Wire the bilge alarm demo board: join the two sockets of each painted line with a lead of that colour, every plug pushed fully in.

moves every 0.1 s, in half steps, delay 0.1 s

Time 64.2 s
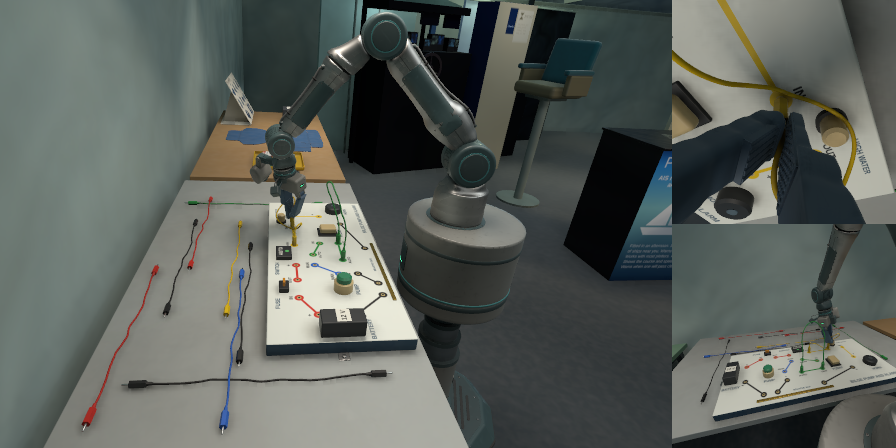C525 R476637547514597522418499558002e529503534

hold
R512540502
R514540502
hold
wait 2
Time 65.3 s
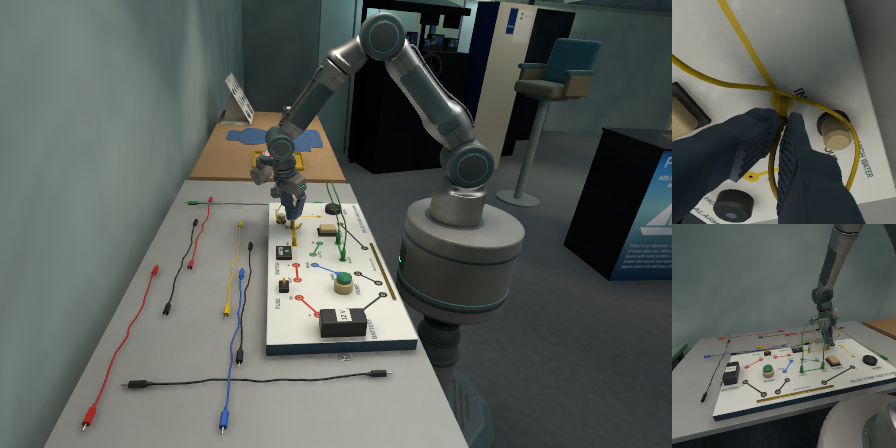C525 R476638547515597521418500558013e529503534

R504504498
R496482492500500502500
R486452482498500506500
R476422468490500508500
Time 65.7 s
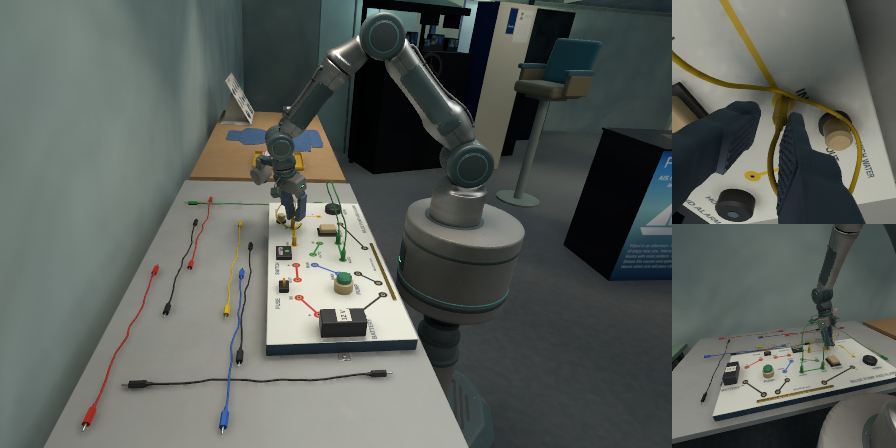C525 R476637546515597521418500558020e530503534

R472406460484500510535
R471400456480500512500
R471400454480500512500
R471398456480500512500
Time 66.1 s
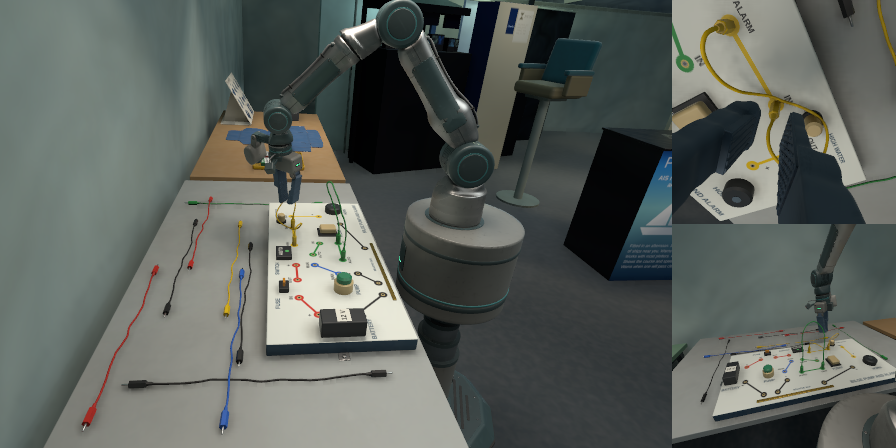C525 R470619538508599512418499558021e540495533

R471400458484500510500
R474408462490500506500
R480422468
R486442478
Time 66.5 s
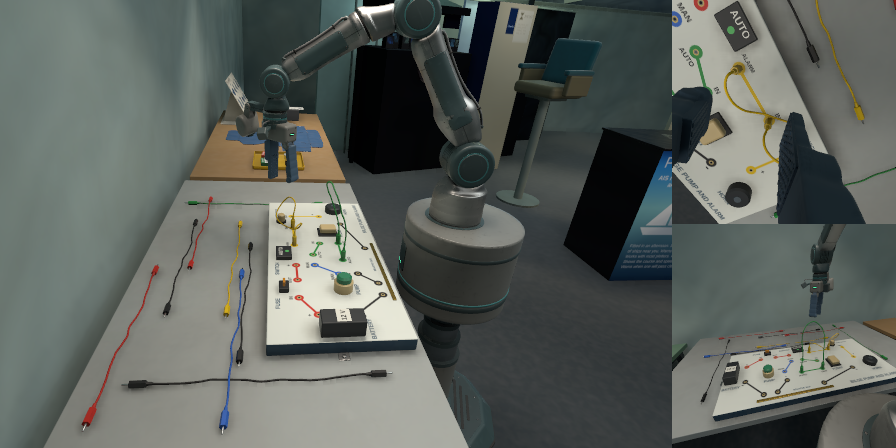C525 R463598529501600501418500558055e548490533

R492460486
R498480494
R500492500
hold
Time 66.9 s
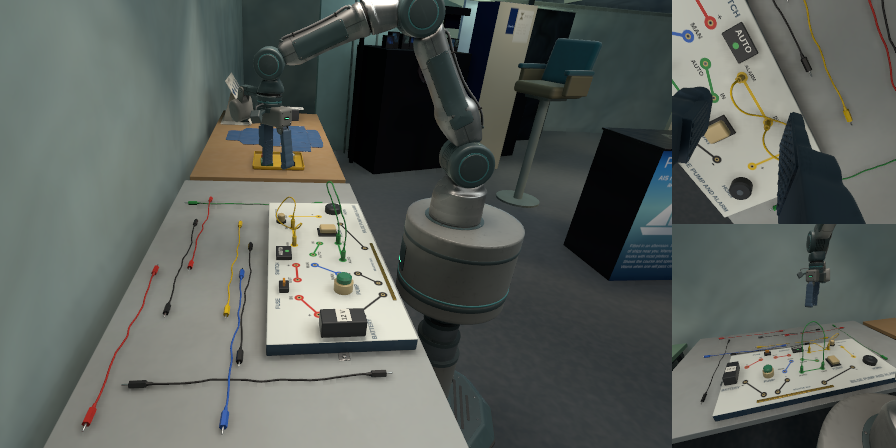C525 R461589525501600500418500558055e549489532

hold
hold
hold
B502497500
B508489500
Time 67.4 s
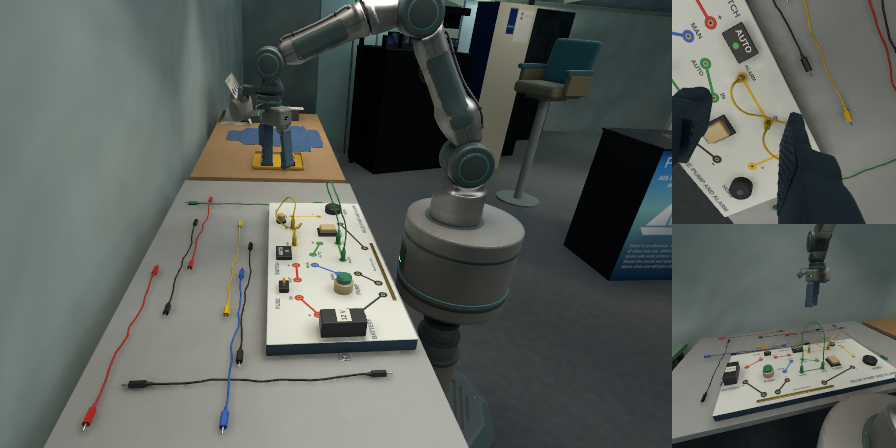C525 R460589526501600500418500558055e549489532

B516477500
B524466500
B530457500
B534453500
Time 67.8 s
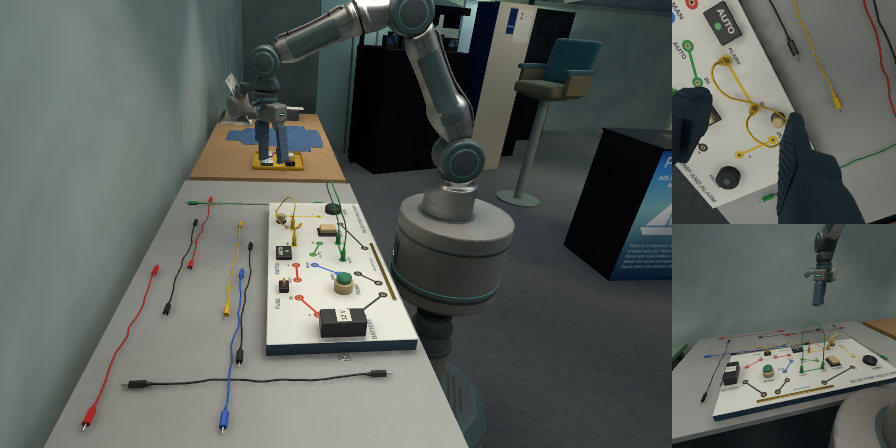C525 R455589538501600500418500558055e545489542

B535452500
B533454500
B529459500
B522468500
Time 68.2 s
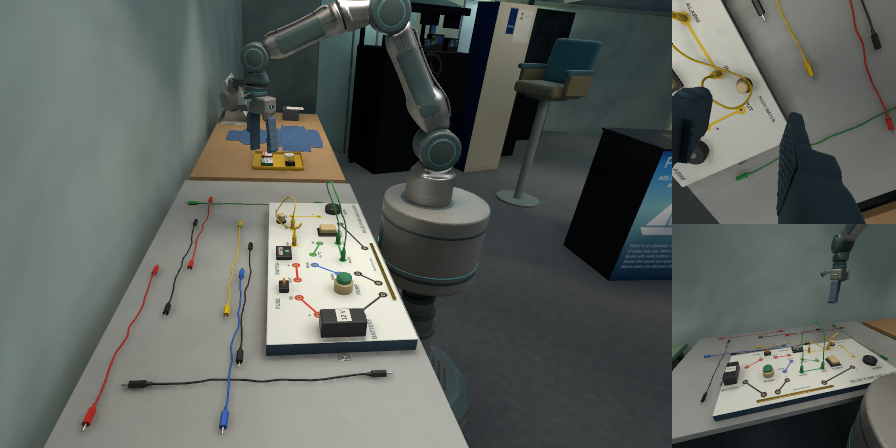C525 R445589561501600500418501558055e535489564

B514479500
B506491500
hold
hold
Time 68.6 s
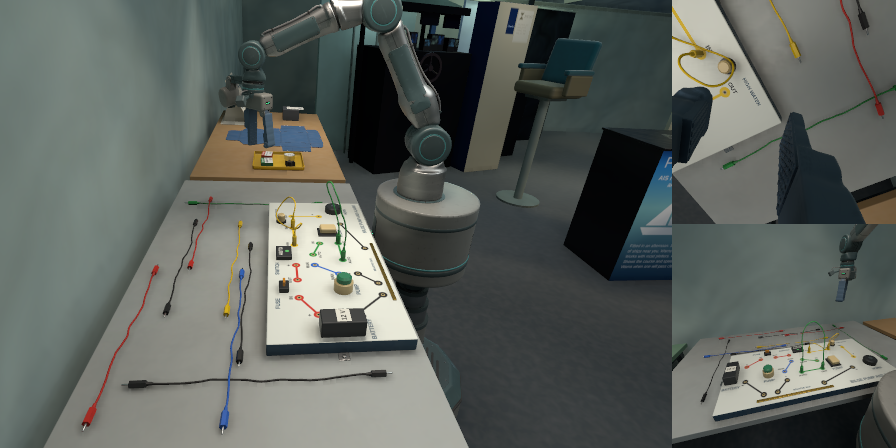C525 R442589570501600500418501558055e531489575

hold
hold
hold
hold
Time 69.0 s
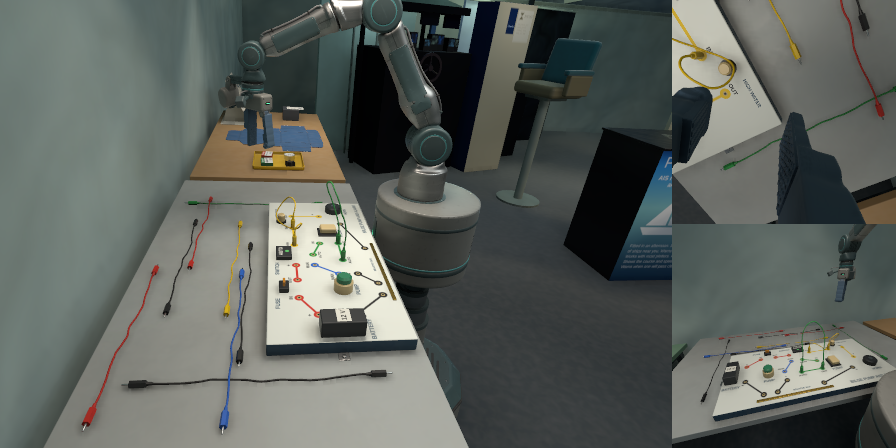C525 R442589569501600500418500558055e530489575

hold
R500514496502492496500
R496532490504482494500
R494538488506466492500
R496530492510452490500
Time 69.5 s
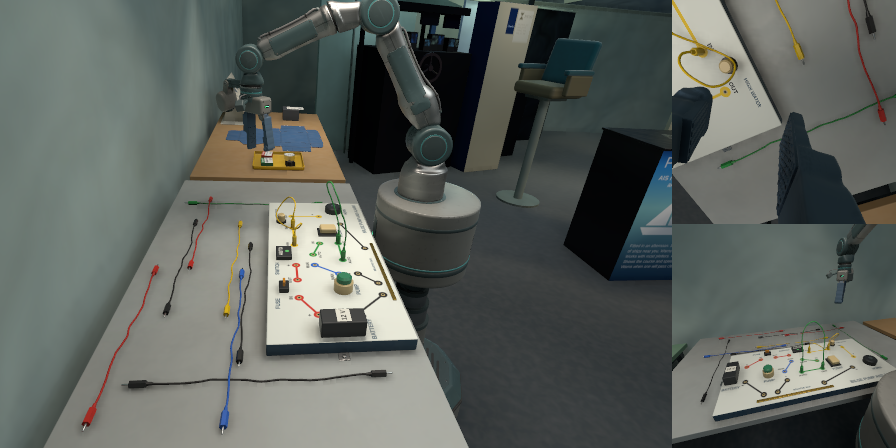C525 R442593568503600502415502553055e527491574

R498526494512444490500
R498526494510444490500
R498524494510444488500
R498522496510444488500
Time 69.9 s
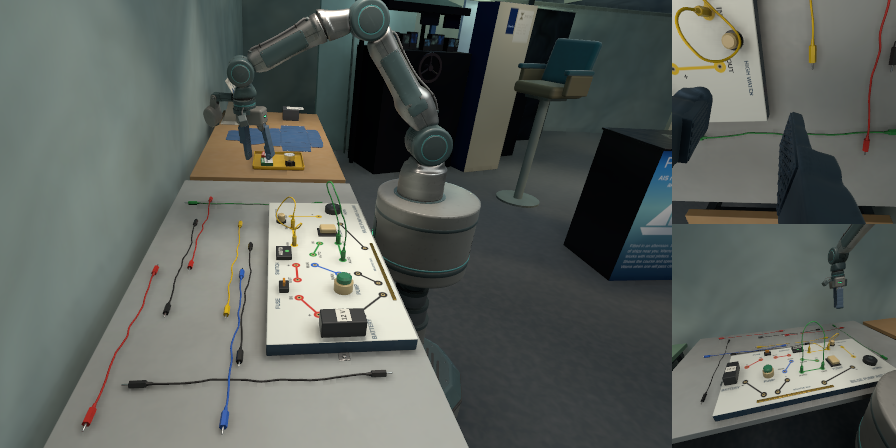C525 R440600566508599511402507517055e521495570

R498524496510444486500
R498522496510444486471
R498520496510444484500
R500520496508444482500
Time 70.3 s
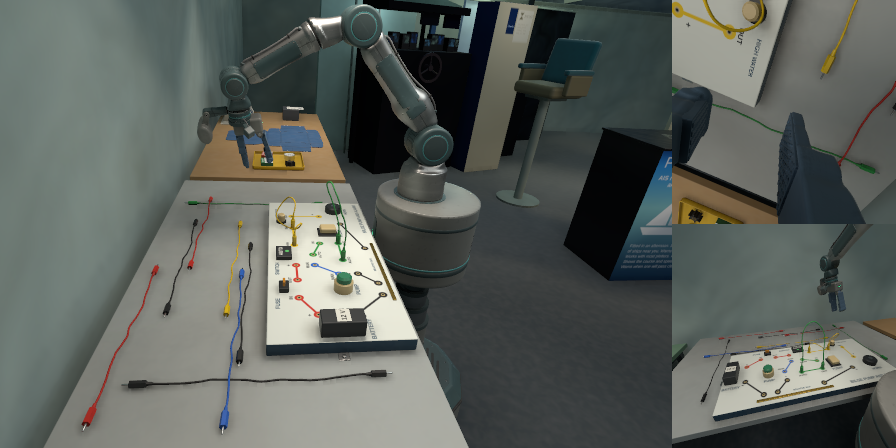C525 R439605565511597523405517476055e516499566

R498520496508446482500
R498520498510446482500
R498518496510446480500
R498518496510446478500
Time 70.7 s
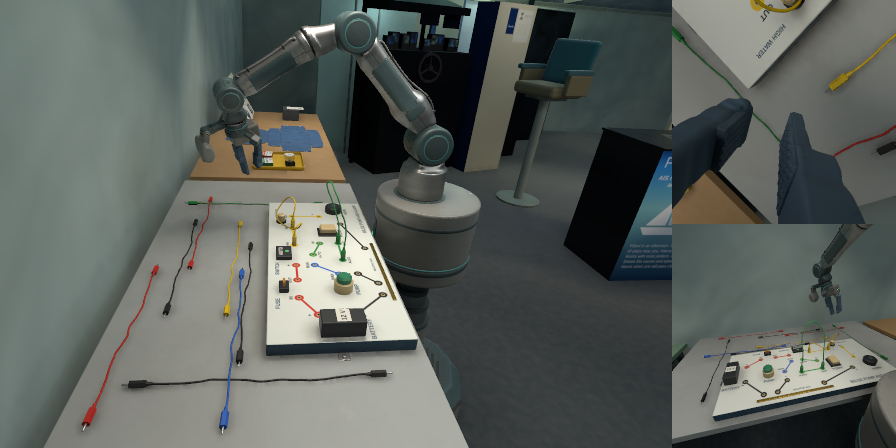C525 R438610564513593534426532441026e512504562

R498518498510446476500
R498520498510448476500
R498518498510448476500
R498518498510450474500
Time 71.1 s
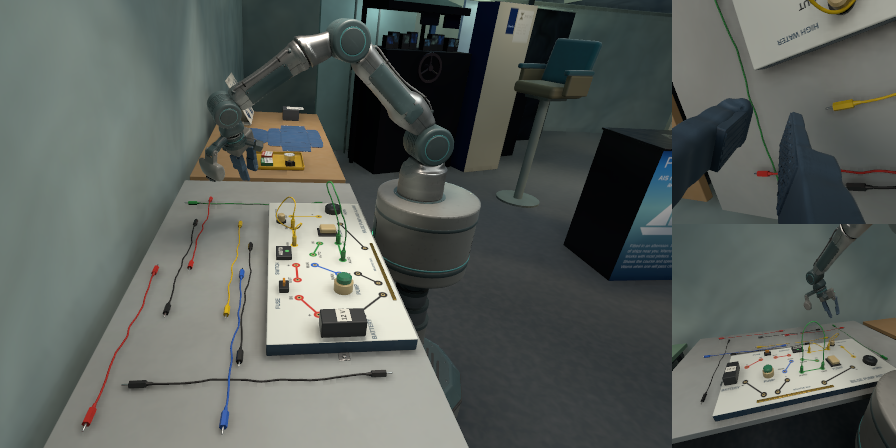C525 R437614563513588546461547421026e508509557

R498518498510450472500
R498520498510450470500
R498518498512452470500
R500518500512452468500
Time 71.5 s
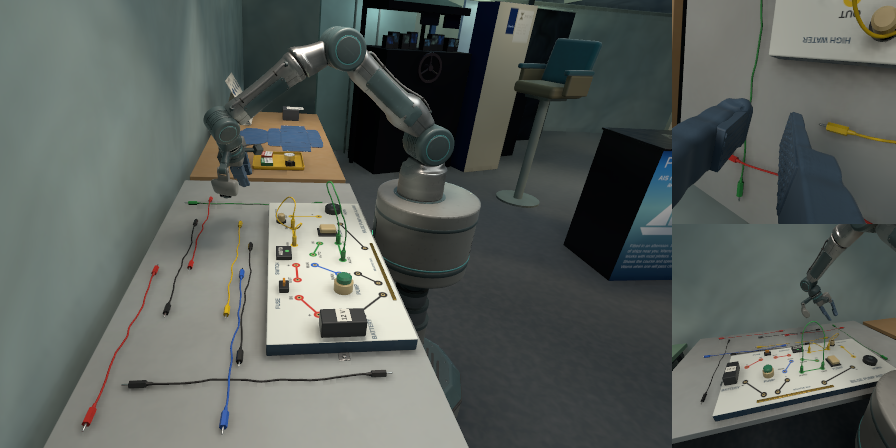C525 R436619562511581557504557418026e505514552

R500520500512452466500
R500520500512454466500
R500520498512456466500
R500518500514456464500
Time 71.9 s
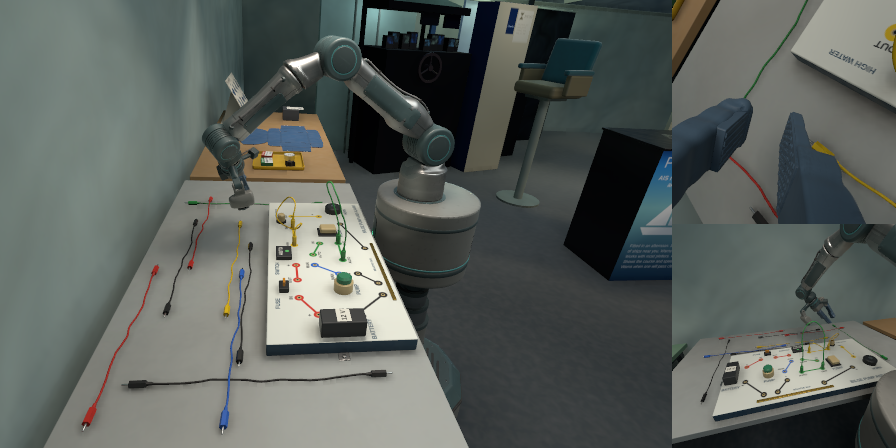C525 R436624562508573567546557432026e502519547

R500520502514456464500
R498520500514458462500
R500522502516460460500
R500522502516460460500
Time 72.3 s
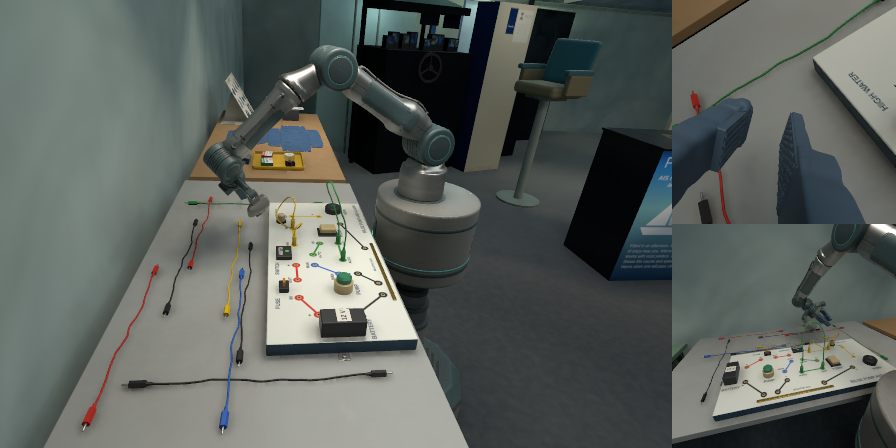C525 R435628561504564576579545458026e500525542

R500522502516460460500
R502524502516462458500
R502526504518464458500
R500526502518466458500
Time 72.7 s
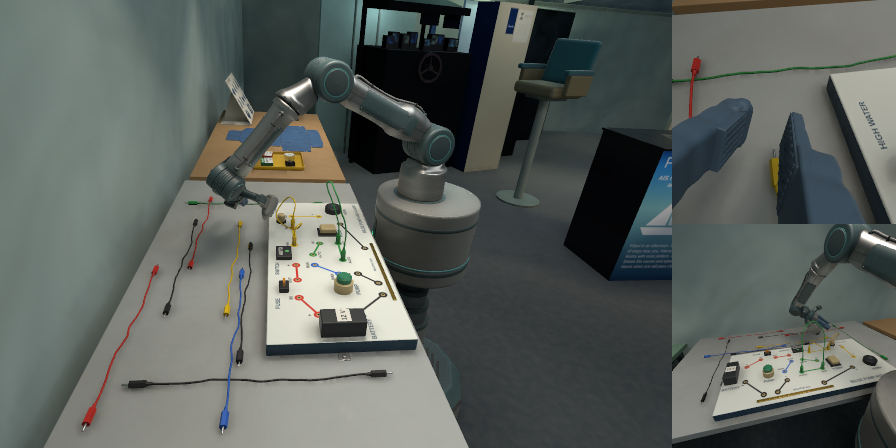C525 R435634561499554584597520488026e498532538

R500526502518468460500
R500528502516474466500
R502534504510484478500
R504536502504494490500
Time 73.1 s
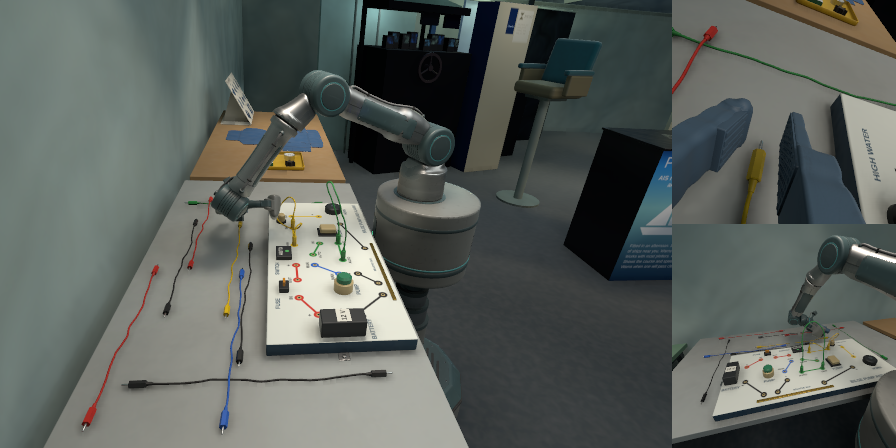C525 R434640562493544589599491512026e496541534

R502522502
R502506500500500500500
R502496502500500500500
hold
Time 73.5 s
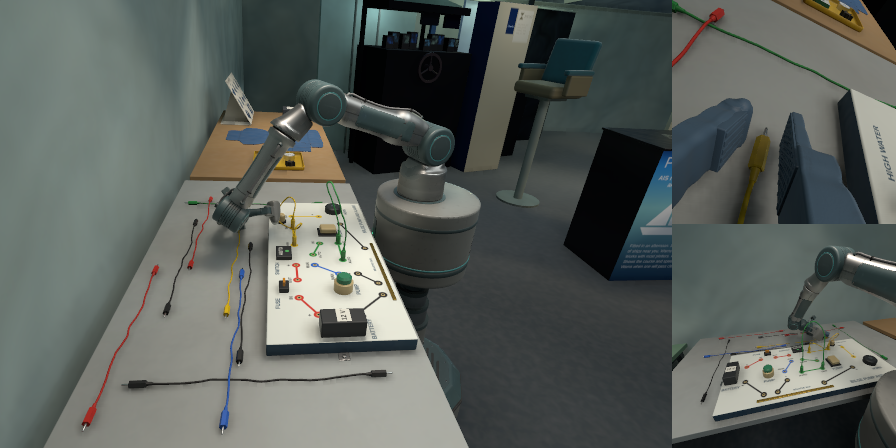C525 R434646562493542590598486515026e494545533

R502498502500500500494
R500504500
R498510500
R500512502
R502512502
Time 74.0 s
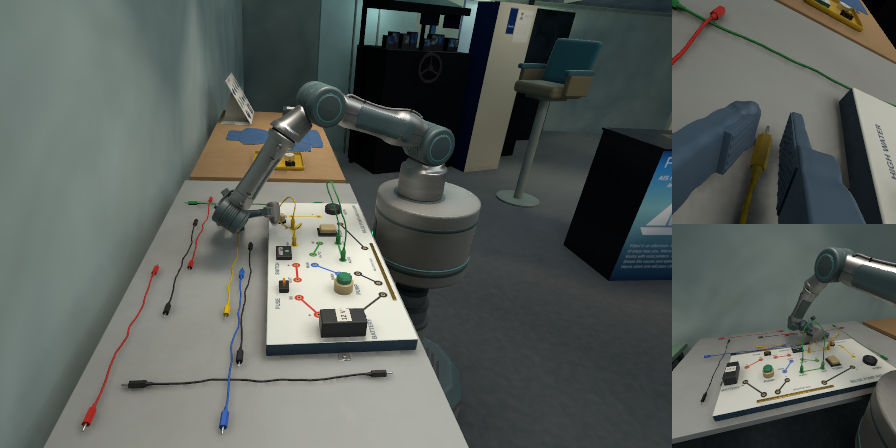C525 R434647562493542590598485515020e494547532

R502508502
R502506500
R502504502
R502504502
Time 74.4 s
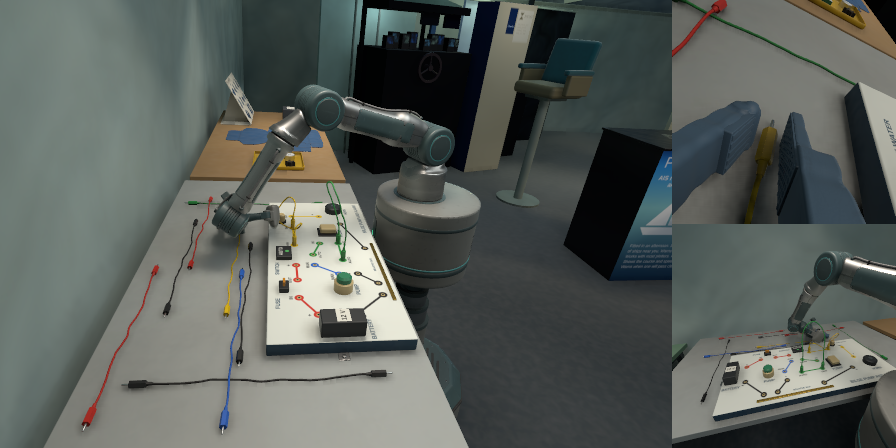C525 R434649562493542590598485515020e493549532

R502502502
R502502502500502500493
R502502502
R504504502500500500500
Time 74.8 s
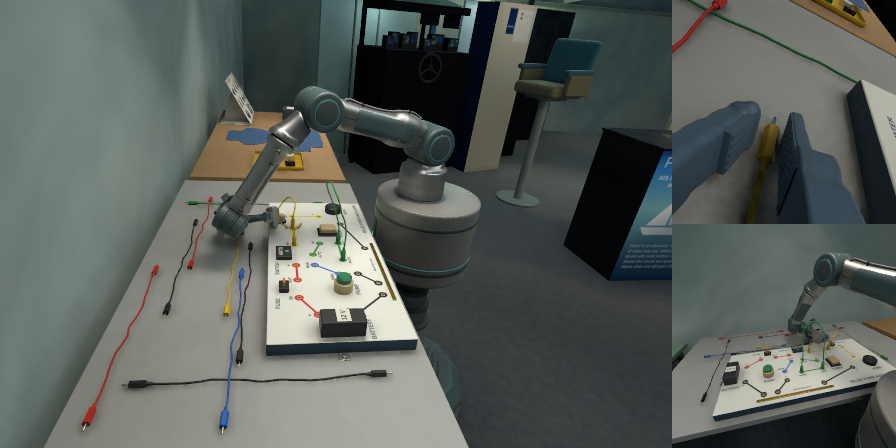C525 R434650562493542590598486514020e493550532

hold
hold
R502502502498500500494
hold
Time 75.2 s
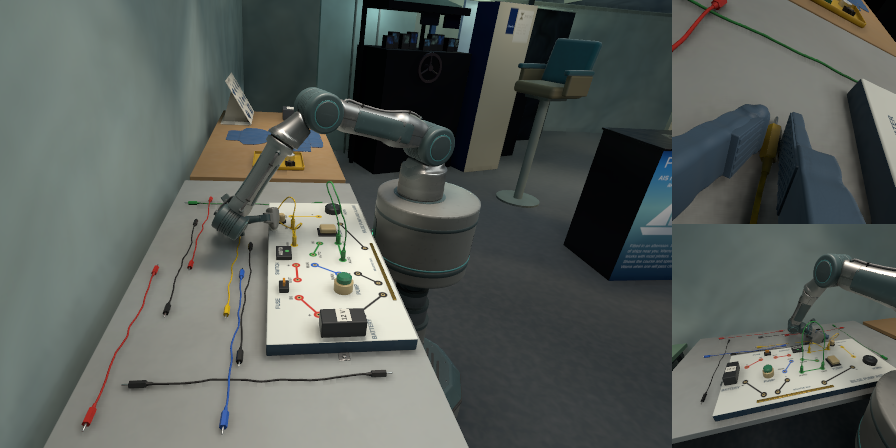C525 R434651562493542591598486514014e493550532

hold
hold
hold
R502502502500500500504
hold
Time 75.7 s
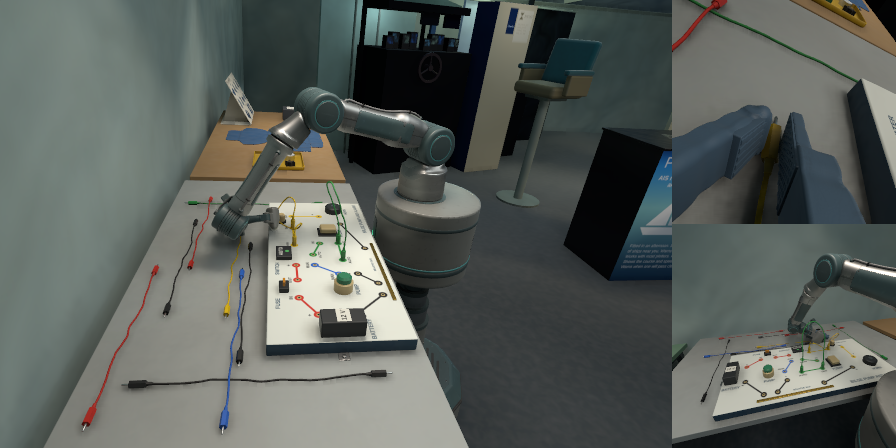C525 R434651562493542590598486514012e493550532

hold
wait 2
R500474504496500500500
R498442508492500498500
R492410514484500496500
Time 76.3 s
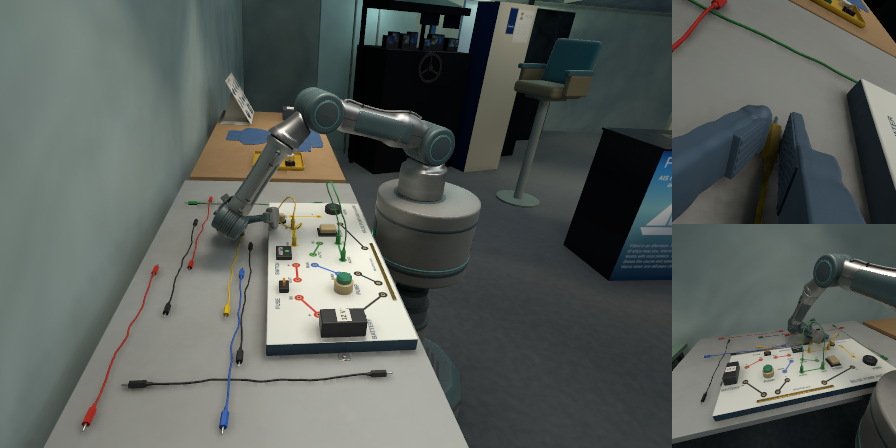C525 R434649562493542590598485514012e493549532

R486400520474500496500
R478398528468500494500
R472406536468500494500
R459420546466500494500
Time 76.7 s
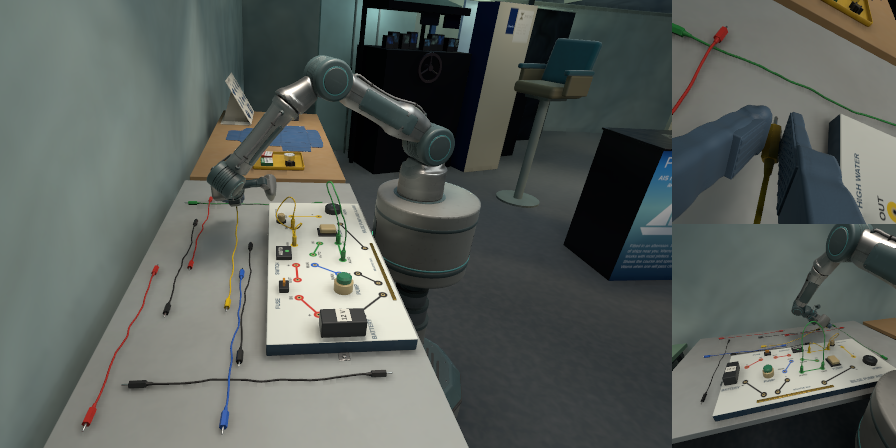C525 R430630566495557582597485517012e498528542

R449436553464500494500
R441456565464500494500
R439474571462500494500
R447490577462500492500
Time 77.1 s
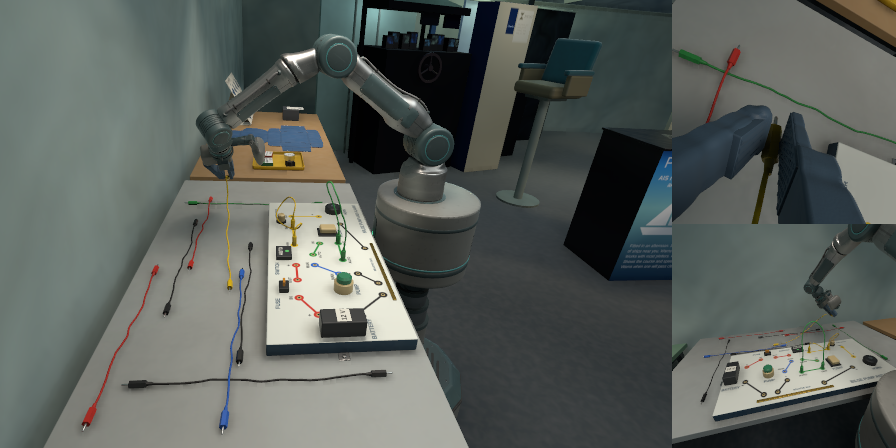C525 R419617577498577564597484521012e500518557

R471498576460498492500
R529500542458498494500
R588496501458498494500
R618496469456500491500
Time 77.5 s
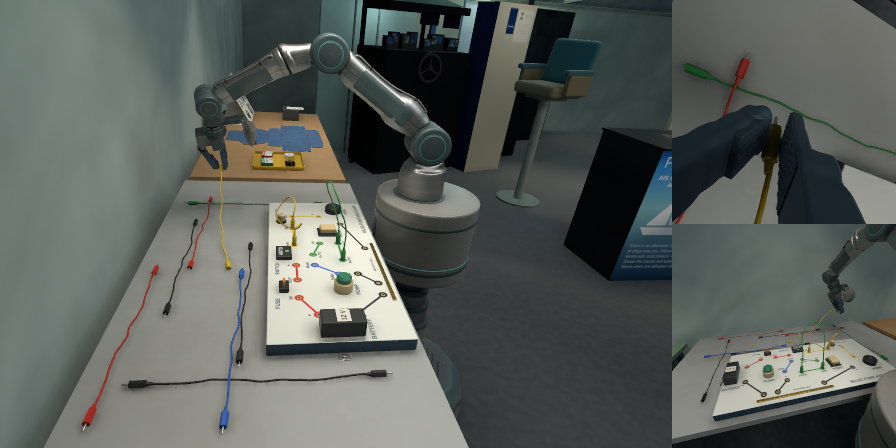C525 R414616591504592538595485526012e499515572

R620500459456500489500
R615502457456500489500
R615502455456500489500
R617506455458500488500
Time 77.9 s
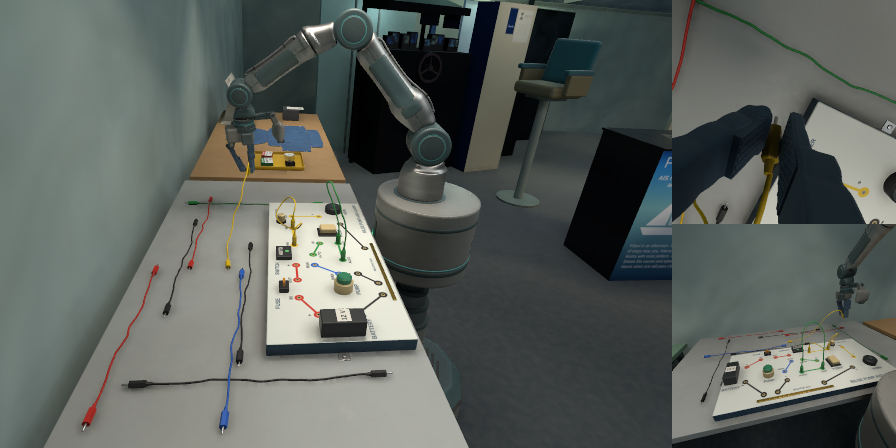C525 R439616583508599508595490531012e514500578

R617514455460498488500
R611530457460498490500
R600546461464500492500
R578568471470500492500
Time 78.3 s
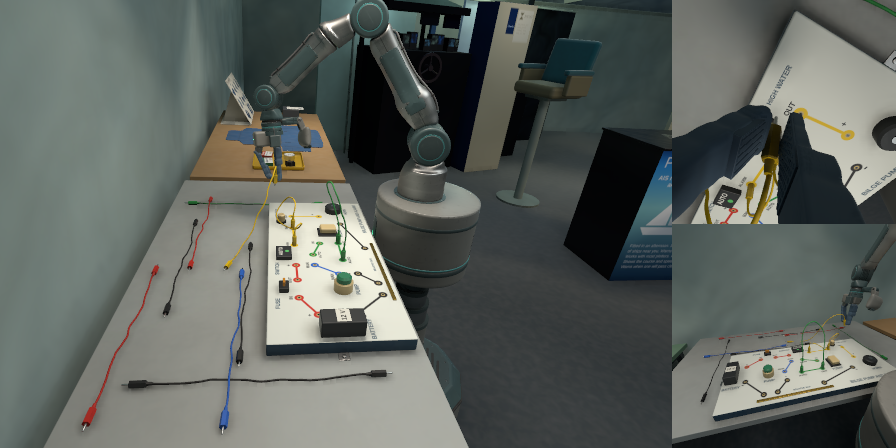C525 R462620573514597479594493534012e524493582

R554580479478500494500
R528574488486500496500
R512556496
R506532500
